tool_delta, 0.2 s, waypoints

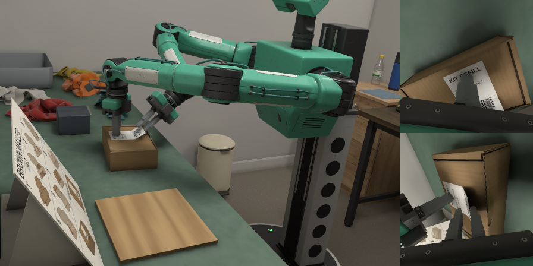R -153 484 1301, -65 63 -43, 61 76 21, 14. L -232 498 1269, 0 100 0, 29 0 96, 0. Base. Camera 1395, 3 35 94, 100 -8 0

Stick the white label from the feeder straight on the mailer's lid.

R502499484500500500500 L500500507500500500500 B500500500
